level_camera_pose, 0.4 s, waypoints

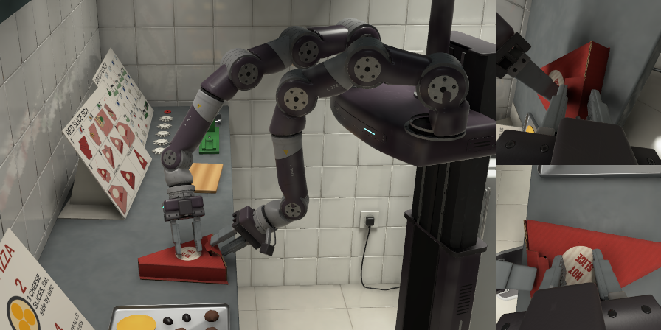R -143 866 1440, 14 84 -53, -97 0 -26, 40. L -66 871 1464, -79 59 15, 61 78 16, 31. Base. Camera 1824, 0 41 91, 100 0 0
R464716610514584447403500474040 L484718616421559515561578516031 B500500500

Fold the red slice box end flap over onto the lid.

R465718610514584447403500475040 L486719617421560514562577516030
